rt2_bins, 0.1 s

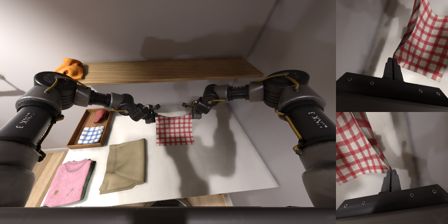R 651 -171 937, 51 5 -86, 86 -2 51, 2. L 629 80 936, 55 -35 -76, -84 -21 -51, 2. Base. Head 0 48. Camera 129 0 1525, 67 0 -74, 0 -100 0

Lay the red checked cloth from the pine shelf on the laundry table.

0 133 129 124 126 127 128 248 133 128 123 127 127 127 248 128 128 128 128 128
